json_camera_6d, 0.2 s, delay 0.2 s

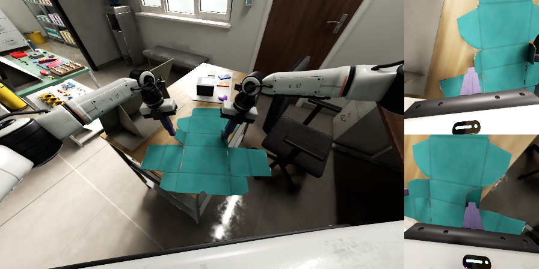R 106 5 610, -21 63 75, 98 18 12, 0. L -137 -9 619, 20 64 74, 98 -9 -19, 0. Base. Head -7 50. Camera 1331, 0 -64 -76
{"right": {"position": [0.106, 0.005, 0.610], "rotation": [0.061, -0.759, 0.648, 0.976, 0.180, 0.119], "gripper": 0.000}, "left": {"position": [-0.137, -0.009, 0.619], "rotation": [0.059, -0.762, 0.645, 0.978, -0.086, -0.191], "gripper": 0.000}, "base": [0.000, 0.000, 0.000], "head": [-0.121, 0.869]}

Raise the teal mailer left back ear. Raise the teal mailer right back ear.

{"right": {"position": [0.061, 0.019, 0.631], "rotation": [0.059, -0.763, 0.643, 0.931, 0.274, 0.240], "gripper": 0.000}, "left": {"position": [-0.090, 0.011, 0.637], "rotation": [0.059, -0.764, 0.643, 0.933, -0.187, -0.308], "gripper": 0.000}, "base": [0.000, 0.000, 0.000], "head": [-0.121, 0.869]}
